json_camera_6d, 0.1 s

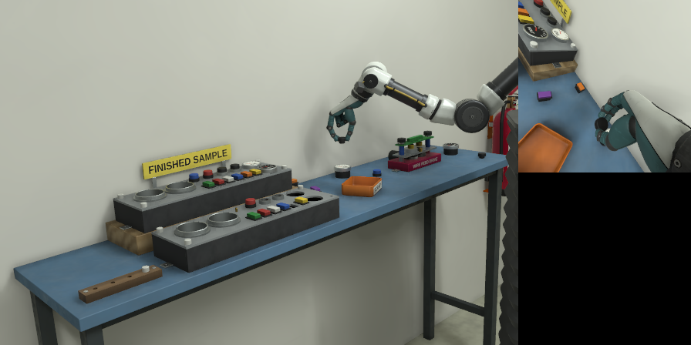R 266 -114 1918, 6 97 24, -90 -5 42, 19, tips 15 30 124, 24 64 125, 7 64 125, -10 43 56, -22 41 51. Base. Camera 535, -6 -97 -24
{"arm": {"position": [0.266, -0.114, 1.918], "rotation": [-0.421, 0.245, -0.873, -0.905, -0.047, 0.423], "gripper": 0.019, "thumb": [0.015, 0.030, 0.124], "index": [0.024, 0.064, 0.125], "middle": [0.007, 0.064, 0.125], "ring": [-0.010, 0.043, 0.056], "little": [-0.022, 0.041, 0.051]}, "base": [0.000, 0.000, 0.000]}

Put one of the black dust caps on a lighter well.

{"arm": {"position": [0.268, -0.115, 1.919], "rotation": [-0.422, 0.244, -0.873, -0.905, -0.047, 0.424], "gripper": 0.004, "thumb": [0.016, 0.050, 0.117], "index": [0.023, 0.055, 0.122], "middle": [0.006, 0.052, 0.120], "ring": [-0.011, 0.043, 0.056], "little": [-0.021, 0.041, 0.051]}, "base": [0.003, 0.003, 0.008]}
